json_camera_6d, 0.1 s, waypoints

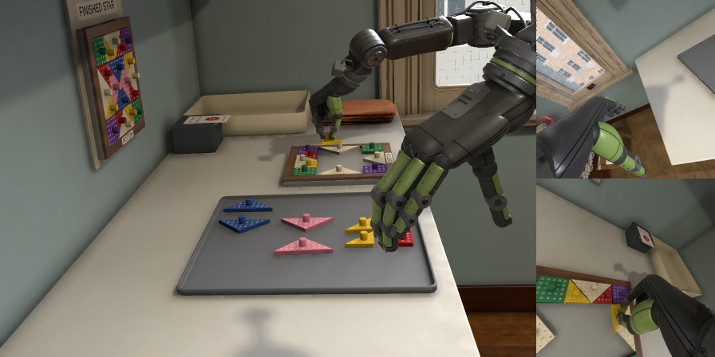R 138 -105 1457, 8 94 33, -81 -13 57, 1, tips 15 35 124, 16 57 126, 7 44 66, -10 41 58, -22 41 52. L 168 42 600, 8 94 33, 99 -11 8, 96, tips 15 12 123, 21 -106 124, 4 -106 125, -13 -107 122, -28 -104 102. Base. Camera 1223, -8 -94 -33
{"right": {"position": [0.138, -0.105, 1.457], "rotation": [-0.584, 0.309, -0.751, -0.808, -0.133, 0.574], "gripper": 0.001, "thumb": [0.015, 0.035, 0.124], "index": [0.016, 0.057, 0.126], "middle": [0.007, 0.044, 0.066], "ring": [-0.010, 0.041, 0.058], "little": [-0.022, 0.041, 0.052]}, "left": {"position": [0.168, 0.042, 0.600], "rotation": [-0.114, -0.323, 0.939, 0.990, -0.111, 0.082], "gripper": 0.096, "thumb": [0.015, 0.012, 0.123], "index": [0.021, -0.106, 0.124], "middle": [0.004, -0.106, 0.125], "ring": [-0.013, -0.107, 0.122], "little": [-0.028, -0.104, 0.102]}, "base": [0.000, 0.000, 0.000]}

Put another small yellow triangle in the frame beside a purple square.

{"right": {"position": [0.135, -0.091, 1.477], "rotation": [-0.632, 0.300, -0.714, -0.771, -0.150, 0.619], "gripper": 0.001, "thumb": [0.015, 0.042, 0.123], "index": [0.017, 0.051, 0.124], "middle": [0.007, 0.044, 0.066], "ring": [-0.010, 0.041, 0.059], "little": [-0.021, 0.040, 0.053]}, "left": {"position": [0.168, 0.042, 0.600], "rotation": [-0.114, -0.324, 0.939, 0.990, -0.110, 0.083], "gripper": 0.096, "thumb": [0.015, 0.012, 0.123], "index": [0.021, -0.106, 0.124], "middle": [0.004, -0.106, 0.125], "ring": [-0.013, -0.107, 0.122], "little": [-0.028, -0.104, 0.102]}, "base": [0.000, 0.000, 0.001]}
